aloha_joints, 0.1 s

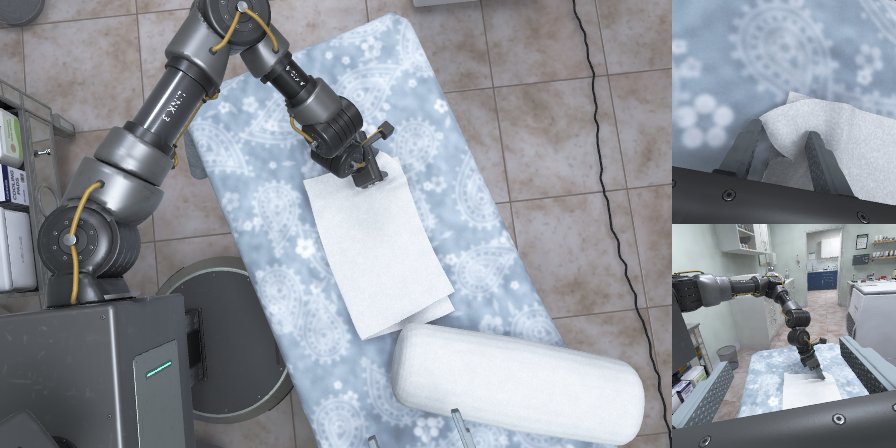R joints 67 39 -49 107 -43 37 -114, 479 -47 1176, -23 97 -7, 96 24 14, 110. L joints 87 60 -120 111 -41 -34 -35, 515 411 799, 45 6 -89, 24 -97 6, 46. Torso joints 719. Camera 393 186 1872, 1 9 -100, 99 -11 0
[1.516, 1.050, -2.093, 1.945, -0.724, -0.597, -0.606, 0.42, 1.167, 0.673, -0.860, 1.861, -0.742, 0.652, -1.993, 1.00, 0.719]

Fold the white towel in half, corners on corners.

[1.530, 1.034, -2.097, 1.946, -0.764, -0.614, -0.603, 0.42, 1.167, 0.673, -0.861, 1.860, -0.742, 0.653, -1.993, 1.00, 0.719]
